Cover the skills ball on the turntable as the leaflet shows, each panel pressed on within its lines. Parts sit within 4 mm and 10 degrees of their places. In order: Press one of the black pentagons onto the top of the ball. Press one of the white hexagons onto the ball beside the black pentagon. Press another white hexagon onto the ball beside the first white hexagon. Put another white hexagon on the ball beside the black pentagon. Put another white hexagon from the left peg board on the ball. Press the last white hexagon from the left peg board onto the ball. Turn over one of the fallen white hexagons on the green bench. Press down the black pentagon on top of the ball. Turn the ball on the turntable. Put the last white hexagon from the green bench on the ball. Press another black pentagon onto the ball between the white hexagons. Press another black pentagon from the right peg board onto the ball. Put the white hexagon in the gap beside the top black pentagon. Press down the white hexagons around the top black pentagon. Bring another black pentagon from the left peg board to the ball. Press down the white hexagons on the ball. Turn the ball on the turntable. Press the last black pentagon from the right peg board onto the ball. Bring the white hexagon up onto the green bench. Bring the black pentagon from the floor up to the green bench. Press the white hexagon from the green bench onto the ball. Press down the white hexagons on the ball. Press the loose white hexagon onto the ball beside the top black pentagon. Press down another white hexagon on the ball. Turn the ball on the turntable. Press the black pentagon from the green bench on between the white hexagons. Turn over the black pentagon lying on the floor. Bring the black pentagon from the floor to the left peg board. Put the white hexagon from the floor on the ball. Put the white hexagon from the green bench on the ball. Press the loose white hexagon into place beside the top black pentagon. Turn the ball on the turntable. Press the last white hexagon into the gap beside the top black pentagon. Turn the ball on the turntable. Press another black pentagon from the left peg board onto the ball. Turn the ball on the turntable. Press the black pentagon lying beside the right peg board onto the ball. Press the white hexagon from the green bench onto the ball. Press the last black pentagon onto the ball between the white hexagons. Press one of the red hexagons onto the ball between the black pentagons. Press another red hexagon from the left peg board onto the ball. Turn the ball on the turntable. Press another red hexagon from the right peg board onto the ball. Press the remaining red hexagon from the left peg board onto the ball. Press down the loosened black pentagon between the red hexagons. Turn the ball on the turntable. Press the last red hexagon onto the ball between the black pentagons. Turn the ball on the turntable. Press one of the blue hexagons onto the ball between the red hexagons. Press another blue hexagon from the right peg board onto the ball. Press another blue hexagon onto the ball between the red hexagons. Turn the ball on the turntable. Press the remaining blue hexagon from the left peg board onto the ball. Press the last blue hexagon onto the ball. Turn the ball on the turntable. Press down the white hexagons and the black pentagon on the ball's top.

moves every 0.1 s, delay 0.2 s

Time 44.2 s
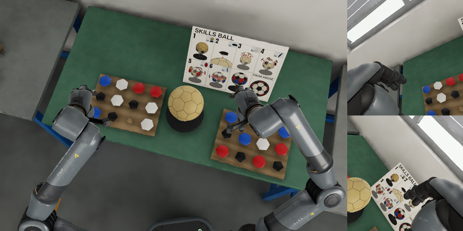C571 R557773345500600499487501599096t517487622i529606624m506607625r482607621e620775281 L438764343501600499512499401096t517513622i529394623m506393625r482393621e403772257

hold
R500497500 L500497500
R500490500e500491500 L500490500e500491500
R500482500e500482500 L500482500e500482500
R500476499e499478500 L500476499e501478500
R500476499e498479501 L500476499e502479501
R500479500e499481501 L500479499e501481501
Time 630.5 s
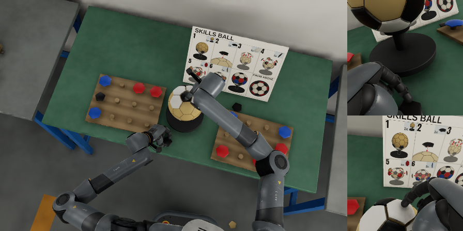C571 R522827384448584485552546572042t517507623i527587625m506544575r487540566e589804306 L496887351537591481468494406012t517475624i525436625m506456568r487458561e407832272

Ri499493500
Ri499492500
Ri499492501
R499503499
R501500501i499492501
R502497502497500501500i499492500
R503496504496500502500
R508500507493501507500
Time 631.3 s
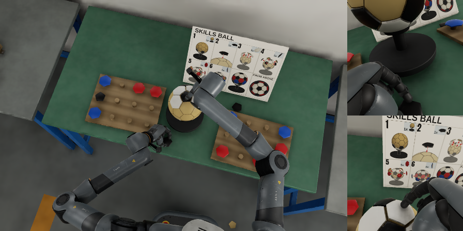C571 R522827385448584484552546572040t517507623i527584625m506544575r487540566e589803306 L496887351537591481468494406012t517475624i525436625m506456568r487458561e407832272

R512505510488503513500i500504500
R514509511486504515500i500506500
R512511509487503514500
R507510504492502509500i500503500
R503508499496501504500
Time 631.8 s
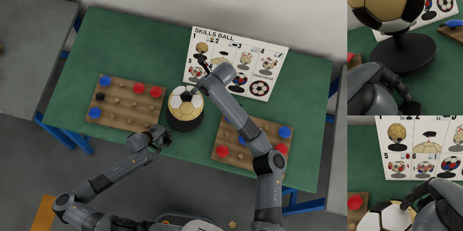C571 R526828389435571473546565561039t517508623i527582625m506544575r487540566e586802307 L496887351537591481468494406012t517475624i525436625m506456568r487458561e407832272

R500505497i500501500
R499503497
R498500498
hold
R499498500
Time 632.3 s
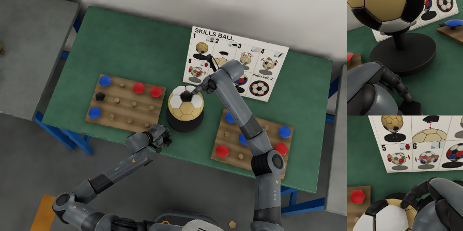C571 R528831389428562469540574554040t517507623i527585625m506544575r487540566e586803307 L496887351537591481468494406012t517475624i525436625m506456568r487458561e407832272

hold
hold
hold
R499499499
hold
R499498499
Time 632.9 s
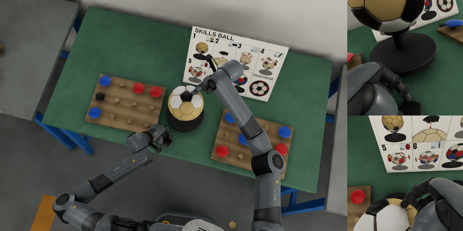C571 R527831389428562469541574554041t517507623i527585625m506544575r487540566e586803307 L496887351537591481468494406012t517475624i525436625m506456568r487458561e407832272

hold
R499499500i500498499
R499499500
hold
Ri500498500
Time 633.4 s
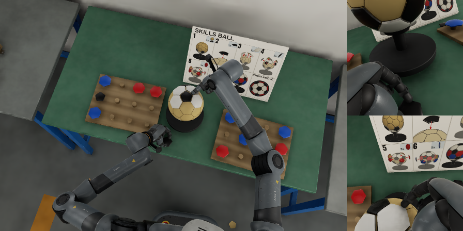C571 R527831389428562469541574554041t517507623i527586625m506544575r487540566e586803307 L496887351537591481468494406012t517475624i525436625m506456568r487458561e407832272

hold
R502502500
R504503502i500498501
R506501504i500498501
R507497506i500500501
R507494505501500499500i500501500
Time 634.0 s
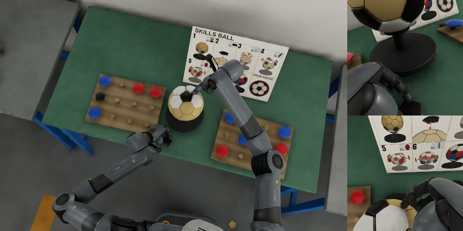C571 R528831389428562469541574554040t517507623i527584625m506544575r487540566e585803307 L496887351537591481468494406012t517475624i525436625m506456568r487458561e407832272

R506492503502499497500
R503490501505496494500e503490501
R500489499507494491500t500497500i500504500
R496487496509493488500t500491500i501509500
R491487494511491485500t500487500i501513500
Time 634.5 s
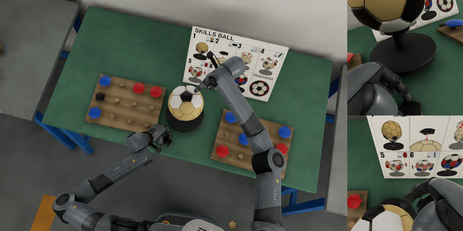C571 R531828391434568469543568559040t517508623i527585625m506544575r487540566e585799308 L496887351537591481468494406012t517475624i525436625m506456568r487458561e407832272

R485487491513490483500t500489500
R481488488514489481500
R478491486515488481500
R477495486514488481500
R480499488513490483500
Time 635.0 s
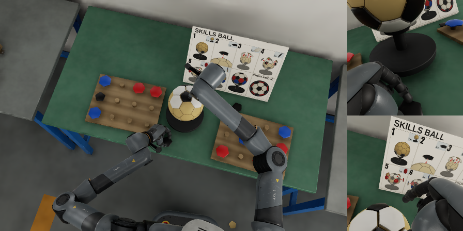C571 R525822387464591479547537580061t516494623i528598625m506544575r487540566e586796308 L496887351537591481468494406012t517475624i525436625m506456568r487458561e407832272

R484501491511491485500
R488504493509492488500
R492506495508494490500
R495507497505496493500
R497506498503497496500
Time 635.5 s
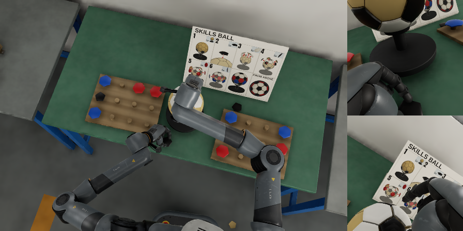C571 R517822382494600496537505593061t516494623i528598625m506544575r487540566e583794308 L496887351537591481468494406012t517475624i525436625m506456568r487458561e407832272

R499504499
hold
hold
hold
R501504499
R503508498
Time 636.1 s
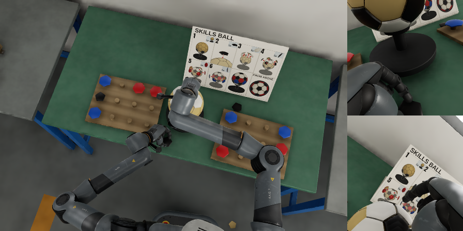C571 R516825382500600500534500594061t516494623i528598625m506544575r487540566e583795308 L496887351537591481468494406012t517475624i525436625m506456568r487458561e407832272

R504509498
R503509498
R502510499
R501511500e502501500
R500510500
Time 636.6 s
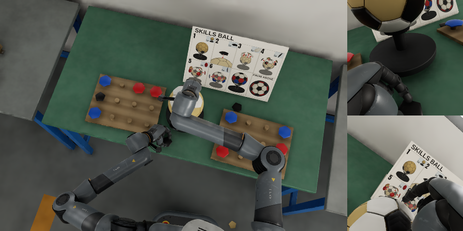C571 R517828381500600500534500594061t516494623i528598625m506544575r487540566e585797308 L496887351537591481468494406012t517475624i525436625m506456568r487458561e407832272

R500509499500499500500 L500500500
R500508500499494500500
R500508501498487499500i500496501
R500507501499478499500
R500506501499472500500t499503501i499494502
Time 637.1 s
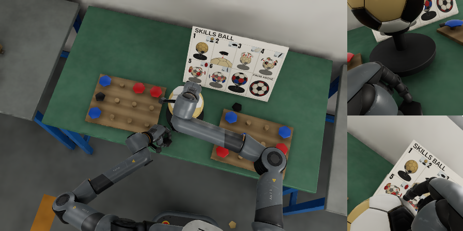C571 R517831381500600502531499595064t517492623i529602624m506544575r487540566e587798307 L496886351537591481468494406012t517475624i525436625m506456568r487458561e407832272

R500506501499470500500
R500506500499472500500t499504501i499493501
R499506500499478500500t499504501i499492501
R499506500499484499500t499504501
R500506500499491499500t499505501i499491502e504498499
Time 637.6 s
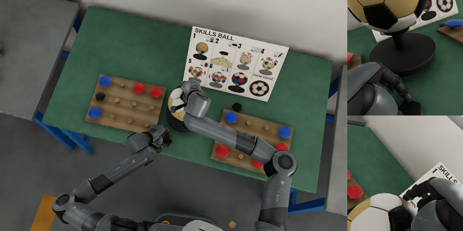C571 R517831381500600502484498599065t517492623i529602624m506544575r487540566e596799305 L496887351537591481468494406012t517475624i525436625m506456568r487458561e407832272

R500506499499496500500i499490502
Rt499506501
Ri499489502
Rt500505501i499491503 Lt501495499i500504499
R500503499i499491503 L500499500t501493498i500507498m500500499r500500499
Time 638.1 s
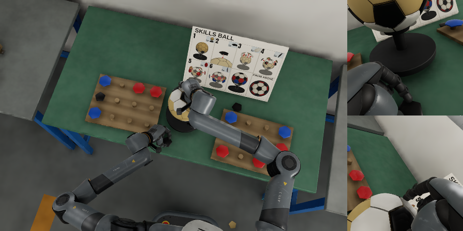C571 R517832382500600501470499595065t517492623i529602624m506544575r487540566e598798304 L496887351537591481468494406012t517475624i525436625m506456568r487458561e406832272

R500500499 L500497500t501492498m500500497r500500498
R500497499t500502501i499492502 L499495500r500499497
R500494499i499493502 L499493498m500500497
R500492499 L497491494m500499498r500499498
R501493498t500498499i499496501 L495489491
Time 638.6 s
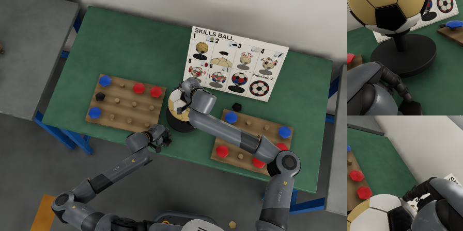C571 R517831382500600501469499595063t517493624i528600625m506544575r487540566e598798304 L495885351537591481468494406012t516475623i525436625m506456566r487458558e406831272

R501492498t500497499i500499500 L492486487
R501491498499499500500t500496499i500505499 L490484486
R502489497499498499500i501507498 L493487490
R503487495500496499500t500506501i500502499 L498491497m500500499
R505487493500494500500t500512501i499493500 L500491501501502500500
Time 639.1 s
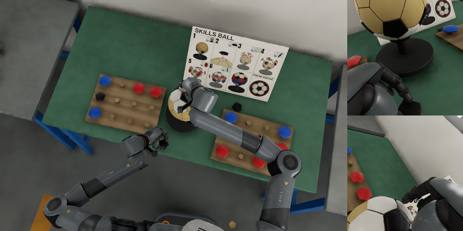C571 R518826381500600500468500595064t517490623i528598626m506544575r487540566e598796305 L491878345537591482468494405013t516475623i525436625m506455564r486457557e401825268

R508488492499493499500t500514501i499489500 L501488501502504500500
R508489490499492499500t500511500i499490500 L501487501503506500500
R508490489499492499500t500499500i500502500 L500488502505507499500
R508492488499491499500t500505500i500496500m500500499r500500499 L500488502506508499500
R510493488499491499500t500501499i500499499m500500499r500501500 L500488503506509500500
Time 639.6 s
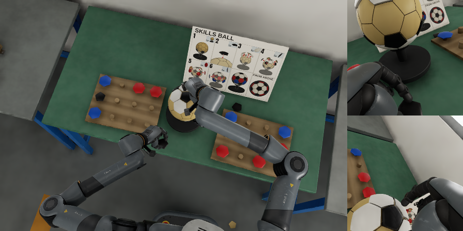C571 R521819377502600500457501590045t517505624i527589625m506544575r487540566e602794303 L491872345536592483461498408013t516475623i525436625m506455563r486457557e399821268

R510494487499492499500i500498499m500499500 L500488503507510499500
R511494486499492499500t500501500i500497500m500500501r500500501 L500487504507511499500
R511495486499492499500t500506500i499492500m500500499r500500499 L500487503507512499500
R511496486499493499500t500501500i500497500m500501500r500499500 L500487504508512499500
R511497485499493499500t500505500i500496500e514495492 L499487505508511500500
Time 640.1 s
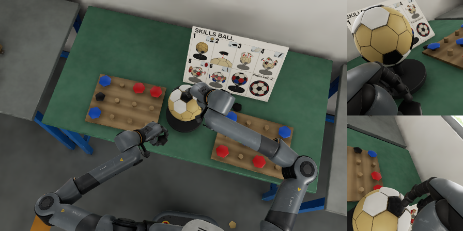C571 R527816369504600499443503582042t517506623i527587625m506543575r487540567e609793300 L491865347534593488445510417013t516475623i525436625m506455563r486457557e397814269

R511497485499492499500t500498500i500503500m500500501r500500501e514495491 L499487505507510500500
R511497485499493499500i500502500e512499492 L500487504507510499500
R512498486499493499500 L500488504507511499500
R512499486499493499500 L500488505506511500500
R511498486499494499500 L500487506506510500500
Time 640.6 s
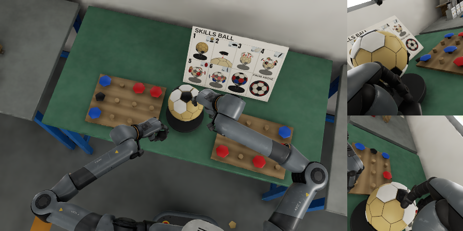C571 R533814361506600499432505573040t517508624i527585625m506544575r487540567e616792295 L491858350534594495429522433013t516475623i525436625m506455563r486457557e396808271

R511500485499494499500 L500488505507510499500
R511500485499493500500 L500488505507511499500
R511500485499493499500 L499488506507511500500
R512500486499494499500 L500487506507511500500
R512501486499494499500 L500487507507511499500
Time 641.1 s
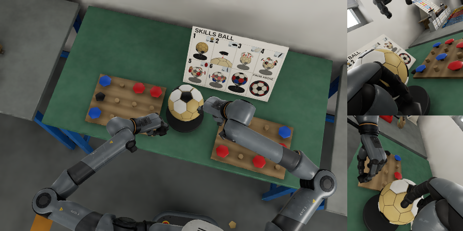C571 R539814353507600498423507564040t517508624i527585625m506544575r487540567e623793289 L491851353535594501418531452013t516475623i525436625m506455563r486457557e397809273

R511501485499494499500 L500487507508511499500
R511502485499494499500 L500488506508512499500
R512502485499493499500 L499488506507512500500e506504509
R512502486499493499500 L500488507507511500500
R512502486499494499500 L500489507507511499500
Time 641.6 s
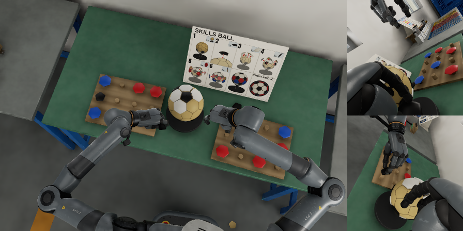C571 R545815345509600499416509554040t517508624i527585625m506544575r487540567e629793283 L491844356537593507410537476013t516475623i525436625m506455563r486457557e400813277

R511503485499494499500 L500489507507511499500
R511502486499494499500 L500489507508511500500
R511503486499494499500 L501489507508511500500
R512503486499494500500 L501490507507511500500
R512505486499493499500 L500491507507512500500
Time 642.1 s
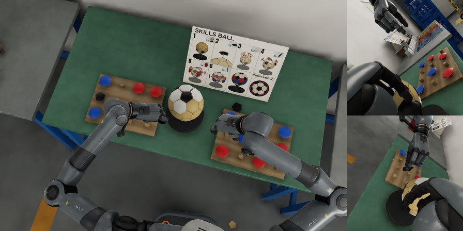C571 R552816337511599499411510544040t517508624i527585625m506544575r487540567e634793276 L491838361540591512408540502013t516475623i525436625m506455563r486457557e404816283

R512505486499493499500 L500491507507512499500
R511504486499494499500 L501491507507511499500
R511505486499494499500 L501492506508511500500
R511505486499493499500 L501493506508511500500
R511506486499493499500 L501493506507511500500
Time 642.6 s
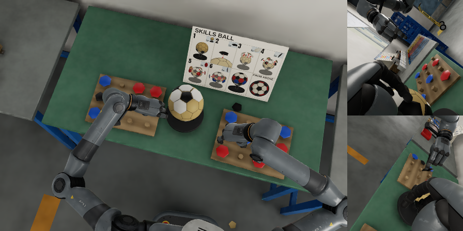C571 R558818329512599499406512532040t517508624i527585625m506544575r487540567e639792268 L492833364544588516412539528013t516475623i525436625m506455563r486457557e409818290

R511506486499493499500 L501494506507511500500
R511507487499492499500 L501495506508512499500
R511507487499492499500 L501495506508512499500
R511508487499492499500 L502496505507511500500
R511509488499492499500 L502497505507511500500
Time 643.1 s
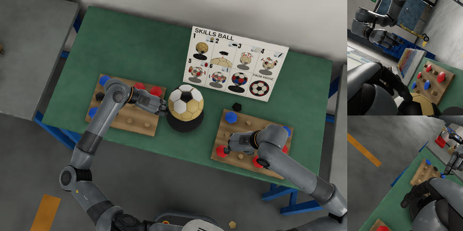C571 R564822322514599500403514518040t517508624i527585625m506544575r487540567e642791260 L492829368549585519422534552013t516475623i525436625m506455563r486457557e415818297

R510509488499492499500 L502498505508511500500
R510509489499492499500 L501499505508511500500
R509510491499492499500 L502499504507511499500
R508511492499492499500 L502500503507511499500
R508512492499492498500 L502501503507511500500
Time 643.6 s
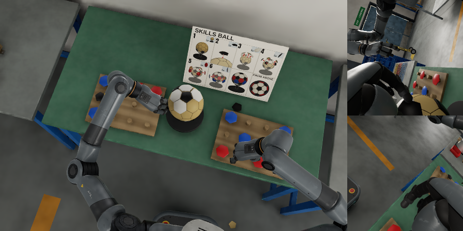C571 R570827315515599501401515503040t517508624i527585625m506544575r487540567e644790253 L494828371554581520435526572013t516475623i525436625m506455563r486457557e421817303

R507512493499493498500 L502502503506510500500e507494508
R505511495500494499500e501497495 L503502503506508500500
R504510497500496500500 L503503502505506500500
R503508499500498500500 L503505501504506500500
R502506500500499500500 L503505502
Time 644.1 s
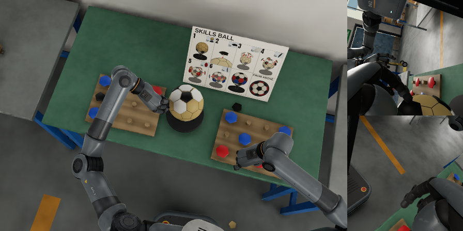C571 R574833312517598503402517490040t517508624i527585625m506544575r487540567e645790249 L495829372559578520450517585013t516475623i525436625m506455563r486457557e425815307

R501504500 L502503502501502500500
L501502500
hold
hold
hold
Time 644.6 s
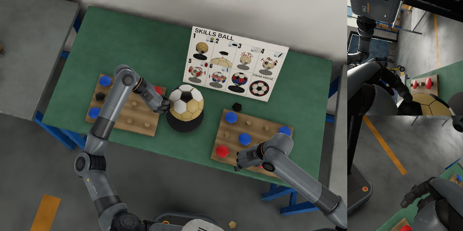C571 R575836312517598503402517488040t517508624i527585625m506544575r487540567e645790248 L496831373560578519455514588013t516475623i525436625m506455563r486457557e428815308

L501504500497498504500
L503509500494496507500t501495499i499505499m500500501
R500500500 L503510501494495507500m500500502r500501501
L503509501495496506500t501496499i500504499r500501502
L503506501t501497500i500503499m500501503
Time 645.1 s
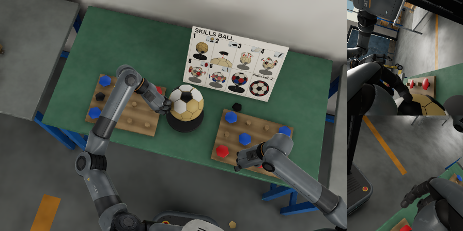C571 R575836312517598503402517488040t517508624i527585625m506544575r487540567e645790249 L497834373554582516450516585013t516475623i525436625m506455564r486457557e428815309

L504504501m500501503r500501502
L503502501r500501502
L502501501t501497499
L502500500
hold
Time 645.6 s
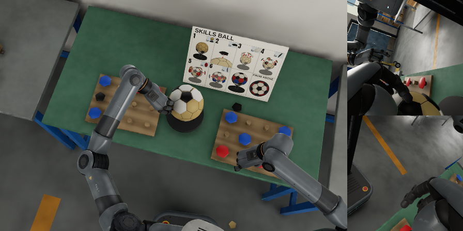C571 R575836312517598503402517488040t517508624i527585625m506544575r487540567e645790249 L498836373550585515447517583012t516475624i525436625m506456568r487459560e430815310

hold
L500500500
hold
hold
hold
L501500500
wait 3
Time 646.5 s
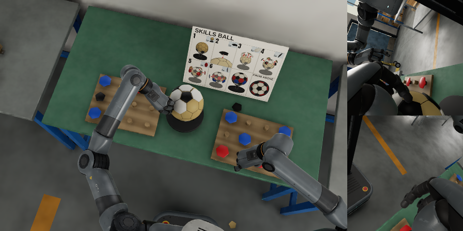C571 R575836312517598503402517488040t517508624i527585625m506544575r487540567e645790249 L499836373551585515447516583012t516475623i525436625m506456568r487459560e431815310

L500500500
hold
hold
hold
L501500500
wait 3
L500500500
hold
hold
L498499499
L496497499
L495492499
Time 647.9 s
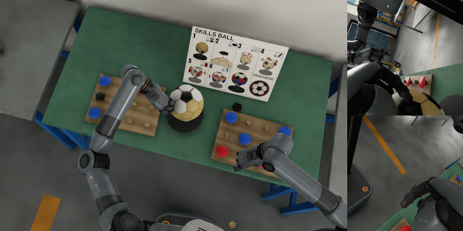C571 R575836312517598503402517488040t517508624i527585625m506544575r487540567e645790249 L500837374550585515447516583012t516475623i525436625m506456568r487459560e431815310

L497487500
L498488500
L498491500
L498495500
hold
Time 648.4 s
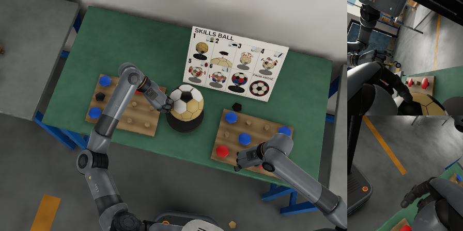C571 R575836312517598503402517488040t517508624i527585625m506544575r487540567e645790249 L498832373550585515447516583012t516475623i525436625m506456568r487459560e430814310

hold
hold
L501505499
L501510499
L501511499
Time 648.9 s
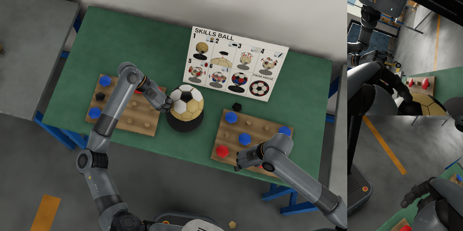C571 R575836312517598503402517488040t517508624i527585625m506544575r487540567e645790249 L497831373550585515447516583012t516475623i525436625m506456568r487459560e430813310

L501509500501500500500
L502506500
L503503500
L504502501
L503501501
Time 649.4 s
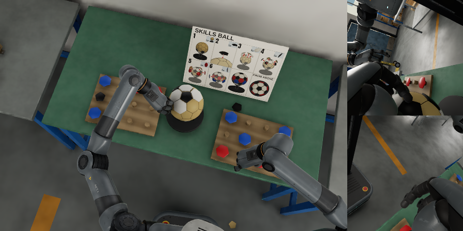C571 R574836312517598503402517488040t517508624i527585625m506544575r487540567e645790249 L498836373551585516447516584012t516475623i525436625m506456568r487459560e430815310

hold
L501500500
hold
L500500500
hold
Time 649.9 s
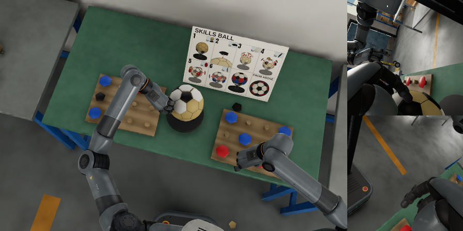C571 R575836312517598503402517488040t517508624i527585625m506544575r487540567e645790249 L499836374551585516447516584012t516475623i525436625m506456568r487459560e431816310

hold
L500500500
hold
hold
L501500500
hold
hold
L500500500
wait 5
L501501500
hold
Lt501495499i500504499
Lt501494499i500505498m500500499r500499499
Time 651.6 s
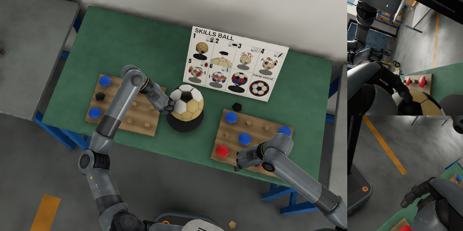C571 R574836312517598503402517488040t517508624i527585625m506544575r487540567e645790249 L500837374551585516447516584012t516475623i525436625m506456568r487459560e431816310

Lt501493499i500507498m500500498r500499498
Lt501491499i499508498m500500497
Lt501490498i499510497r500499498
Lt501491498i499508498m500499498r500499498
L501501501t501493498i500506498
L500501500502500496500t501495499i500505499
L500502500504500491500t501496499i500504499m500500501r500501501
L499503500505500488500t501497499i500503499m500501503r500501502
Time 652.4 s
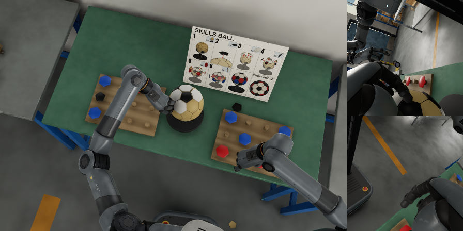C571 R574836312517598503402517488040t517508624i527585625m506544575r487540567e645790249 L500837374551584516447516584013t516475623i525436625m506455564r486457557e431816310

L499503499506500487500i500502499r500501503
L499503499506500487500t500498500m500501503r500501503
L499503500505500488500m500500503r500501503e493509490
L500502500503500493500m500500503
Li500501500r500500502
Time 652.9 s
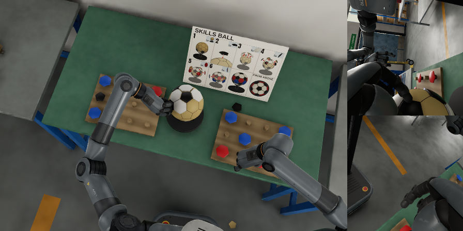C571 R574835312517598503402517488040t517508624i527585625m506544575r487540567e645790249 L499837373569569524451519585013t517475623i525436624m506456567r487459560e427822305

Lm500500502
hold
Lt500499500r500500501
L503501501
hold
L504502501
Lm500500501
L505503502
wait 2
